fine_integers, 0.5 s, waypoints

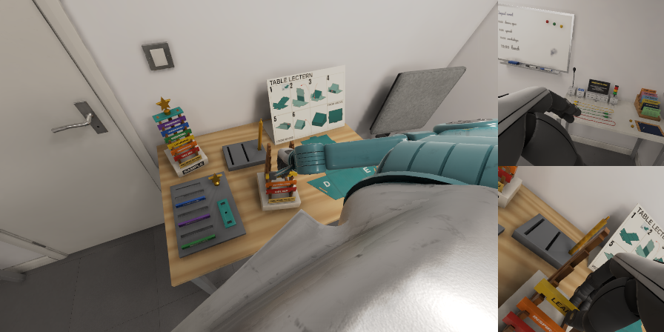R 313 -406 949, 1 -2 -100, 82 -57 2, 4, tips 15 37 124, 21 55 125, 4 56 125. L 381 484 1344, 75 14 -64, 15 -99 -4, 96, tips 15 12 123, 21 -106 124, 4 -106 125. Base. Head -42 51. Camera 91 -51 1479, 47 -42 -78, -67 -75 0
31304,-40592,94867,27627,14439,12,359,1529,3696,12429,2085,5532,12510,419,5578,12504,38147,48425,134447,-27531,-1858,-12739,9600,1514,1195,12311,2122,-10563,12425,405,-10617,12530,0,0,0,-7290,8865

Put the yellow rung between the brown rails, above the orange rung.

31373,-40628,93744,27729,14507,-54,0,1631,4722,12085,2039,4857,12251,433,5254,12367,38125,48438,134448,-27531,-1859,-12741,9600,1513,1192,12311,2123,-10561,12426,405,-10614,12531,-1,4,0,-7287,8866
